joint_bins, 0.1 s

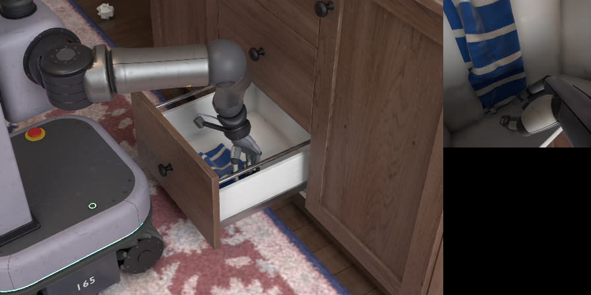R joints 93 29 35 92 -108 -52 57, 428 -200 171, -47 -45 -76, 83 6 -55, 12, tips 13 22 105, 12 57 105, 6 36 63, -9 34 55. Torso joints 224. Camera -325 -1224 1402, 42 62 -66, 82 -58 -2

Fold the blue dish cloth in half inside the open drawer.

127 130 131 127 130 128 125 38 128 128 128 128 128 128 128 128 128 128 128 128 128
